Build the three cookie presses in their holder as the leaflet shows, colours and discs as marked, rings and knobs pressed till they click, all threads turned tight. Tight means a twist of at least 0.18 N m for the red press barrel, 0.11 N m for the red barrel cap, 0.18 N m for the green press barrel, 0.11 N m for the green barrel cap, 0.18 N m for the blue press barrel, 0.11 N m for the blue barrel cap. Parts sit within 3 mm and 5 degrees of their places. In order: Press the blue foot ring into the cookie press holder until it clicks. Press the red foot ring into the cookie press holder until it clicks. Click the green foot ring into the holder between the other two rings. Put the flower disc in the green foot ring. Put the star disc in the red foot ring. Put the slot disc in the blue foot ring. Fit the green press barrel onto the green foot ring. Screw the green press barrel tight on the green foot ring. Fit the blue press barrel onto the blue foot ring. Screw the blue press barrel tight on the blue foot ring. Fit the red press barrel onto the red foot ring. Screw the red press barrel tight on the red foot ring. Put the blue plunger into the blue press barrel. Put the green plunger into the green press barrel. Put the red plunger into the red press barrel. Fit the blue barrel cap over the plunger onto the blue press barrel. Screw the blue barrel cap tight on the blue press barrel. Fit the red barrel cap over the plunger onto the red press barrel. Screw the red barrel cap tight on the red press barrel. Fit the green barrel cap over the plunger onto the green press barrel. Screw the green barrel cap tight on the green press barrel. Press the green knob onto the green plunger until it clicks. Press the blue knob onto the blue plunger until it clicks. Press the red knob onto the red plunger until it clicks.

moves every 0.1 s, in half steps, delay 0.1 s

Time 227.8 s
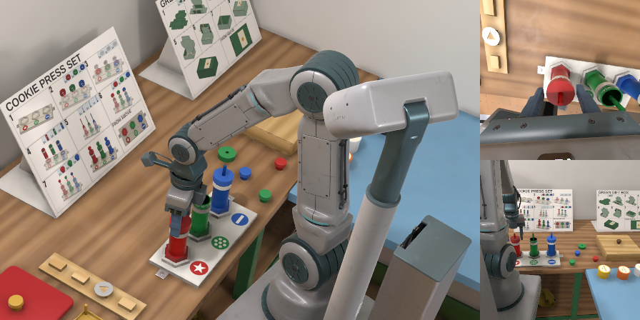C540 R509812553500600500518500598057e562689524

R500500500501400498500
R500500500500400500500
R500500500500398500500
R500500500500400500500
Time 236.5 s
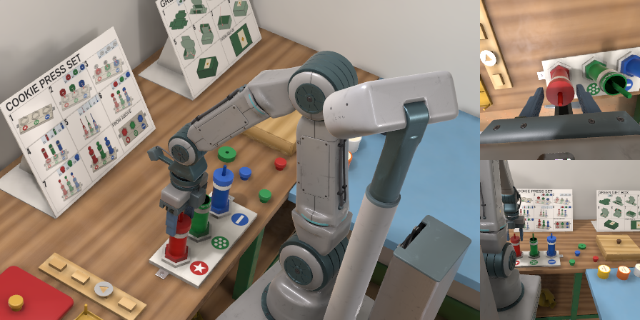C540 R509812553499600500536500593058e561689523

R500500500501400498500
R498500499500400500500
R500500500500400500500
R502500501500400500500
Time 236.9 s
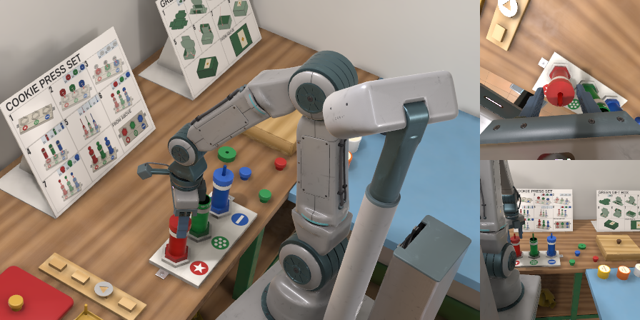C540 R509812553500600500467500595058e562689524

R500500500500400500500
R500500500500400500500
R500500500500400500500
R500500500500400500500
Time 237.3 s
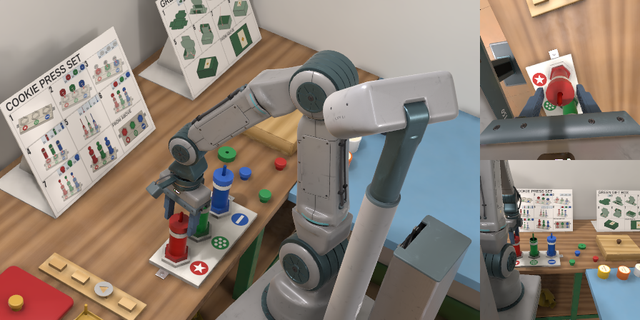C540 R509812553500600500414500551058e562689524

R500500500500400500500
R500500500500400500500
R500500500500400500500
R500500500500400500500
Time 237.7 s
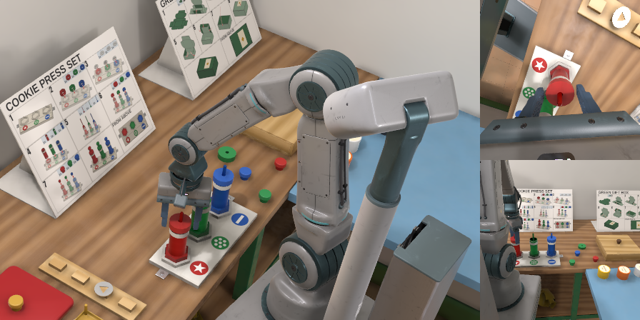C540 R509812553500600499402500482058e562689525

R500500500500412500500
R500500500500428500500
R500500500500454500500
hold
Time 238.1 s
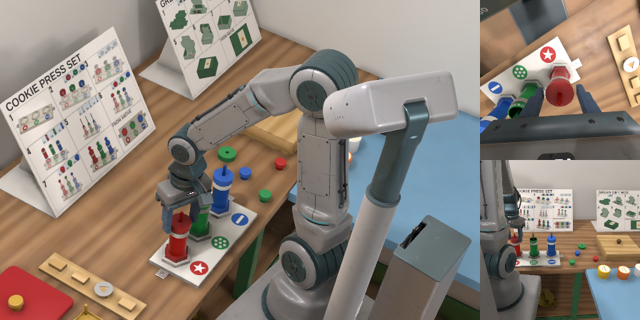C540 R509812553500600499423500436058e562689525

hold
R500500500499500502482
hold
hold
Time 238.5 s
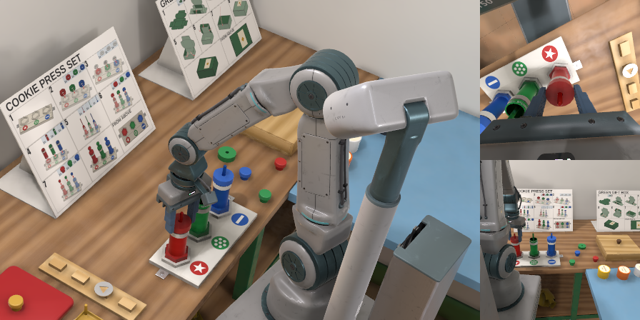C540 R509812553500600499424499435048e562689525

hold
R500504500500500500500
R500506500
R500508500
hold
R500506500500502500500
R500506500500528500500
R500504500501566498500
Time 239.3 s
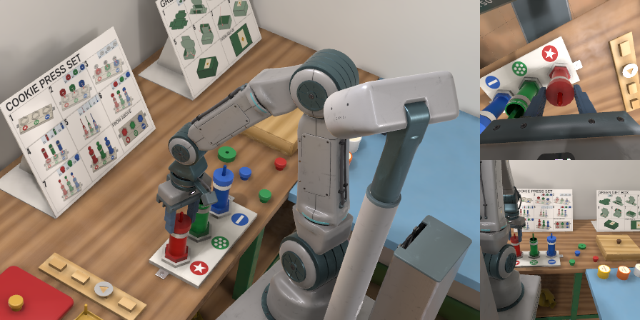C540 R509812553500600499424499435048e562689525

R500504500501592498500
R500506500500600500500
R500506500500600500500
R500506500500600500500
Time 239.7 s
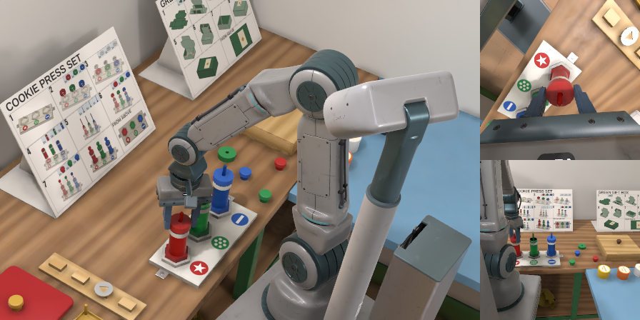C540 R509812553500600499401500484048e562689525

R502504501501600498500
R502504501500602500500
R502506501500602500500
R502506501498602499500
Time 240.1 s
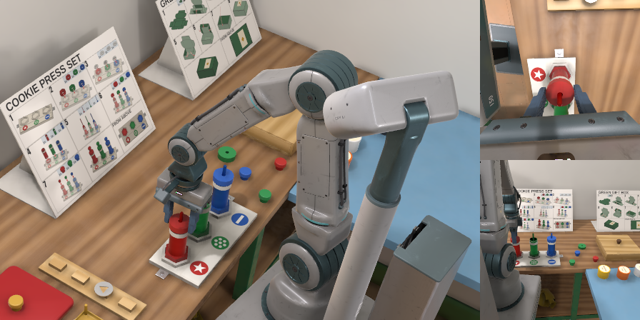C540 R509813553500600500414500551048e561689524

R502506501499600497500
R502504501499600497500
R502504501501600498500
R503506499500602500500
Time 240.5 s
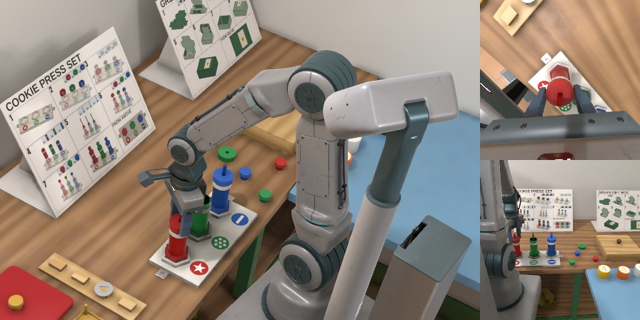C540 R509813553500600500467500594048e561689524

R503506499500602500500
R503506499500602500500
R501506498498600499500
R503506499498600499500
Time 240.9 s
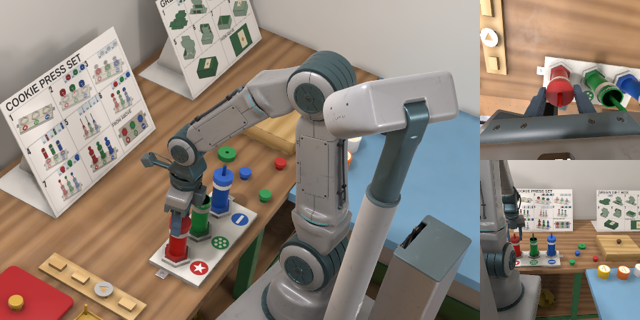C540 R509813553500600500545500590048e561689524

R501506498498600499500
R501506498500602500500
R501506498501602498500
R503506499500600500500
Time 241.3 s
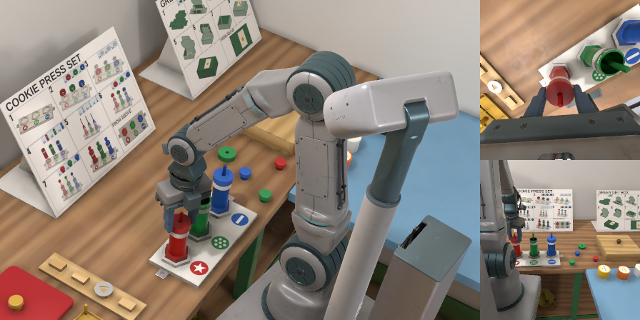C540 R509813553500600500588500548048e560689523

R503506499498600499500
R501504498498600499500
R501506498501602498500
R501506498501602498500
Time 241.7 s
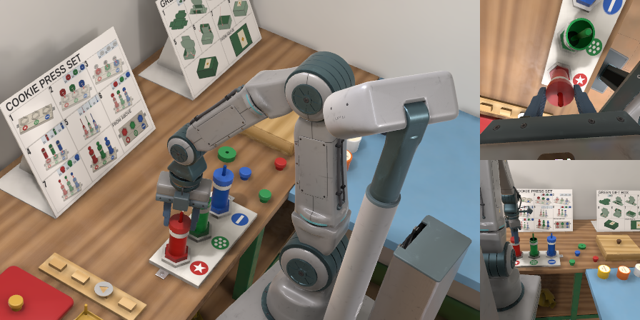C540 R509813553501600499596499472048e560689523

R500506500500600500500
R500506500498600499500
R500504500500602500500
R500506500500602500500
